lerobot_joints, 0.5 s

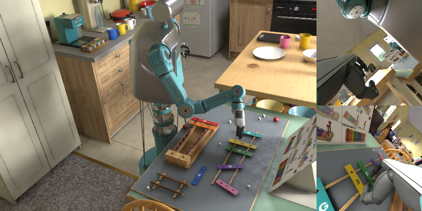R joints 30 14 -3 93 -25 -113 79, 477 -407 69, 1 0 -100, -3 -100 0, 19, tips 17 23 106, 17 71 107, 6 43 74. L joints -58 5 54 127 139 -76 -98, 159 321 182, 59 -49 -64, -49 41 -76, 19, tips 16 -23 106, 17 -71 108, 7 -44 74. Torso joints 328. Base. Camera 368 -1693 1098, -19 82 -54, 98 17 -9
{"right_j1.pos": 29.7, "right_j2.pos": 14.2, "right_j3.pos": -2.8, "right_j4.pos": 93.0, "right_j5.pos": -24.9, "right_j6.pos": -113.3, "right_j7.pos": 78.5, "right_grip.pos": 20, "right_thumb_x.pos": 16.6, "right_thumb_y.pos": 23.3, "right_thumb_z.pos": 106.1, "right_index_x.pos": 17.1, "right_index_y.pos": 71.0, "right_index_z.pos": 107.0, "right_middle_x.pos": 6.0, "right_middle_y.pos": 43.5, "right_middle_z.pos": 74.2, "left_j1.pos": -58.5, "left_j2.pos": 4.9, "left_j3.pos": 54.5, "left_j4.pos": 127.3, "left_j5.pos": 138.6, "left_j6.pos": -76.3, "left_j7.pos": -97.6, "left_grip.pos": 20, "left_thumb_x.pos": 16.4, "left_thumb_y.pos": -23.0, "left_thumb_z.pos": 106.2, "left_index_x.pos": 16.9, "left_index_y.pos": -70.7, "left_index_z.pos": 107.6, "left_middle_x.pos": 6.5, "left_middle_y.pos": -43.8, "left_middle_z.pos": 74.0, "t1.pos": 327.5, "forward.pos": 0.0, "left.pos": 0.0, "turn_left.pos": 0.0}

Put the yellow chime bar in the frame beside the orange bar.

{"right_j1.pos": 41.0, "right_j2.pos": 10.1, "right_j3.pos": 0.8, "right_j4.pos": 73.4, "right_j5.pos": -31.3, "right_j6.pos": -115.1, "right_j7.pos": 92.7, "right_grip.pos": 20, "right_thumb_x.pos": 16.3, "right_thumb_y.pos": 23.2, "right_thumb_z.pos": 105.9, "right_index_x.pos": 17.1, "right_index_y.pos": 71.2, "right_index_z.pos": 107.1, "right_middle_x.pos": 6.0, "right_middle_y.pos": 43.5, "right_middle_z.pos": 74.3, "left_j1.pos": -58.5, "left_j2.pos": 5.0, "left_j3.pos": 54.5, "left_j4.pos": 127.2, "left_j5.pos": 138.6, "left_j6.pos": -76.3, "left_j7.pos": -97.6, "left_grip.pos": 20, "left_thumb_x.pos": 16.3, "left_thumb_y.pos": -23.1, "left_thumb_z.pos": 106.1, "left_index_x.pos": 16.8, "left_index_y.pos": -70.7, "left_index_z.pos": 107.5, "left_middle_x.pos": 6.5, "left_middle_y.pos": -43.7, "left_middle_z.pos": 73.5, "t1.pos": 327.5, "forward.pos": 0.0, "left.pos": -0.1, "turn_left.pos": 0.0}
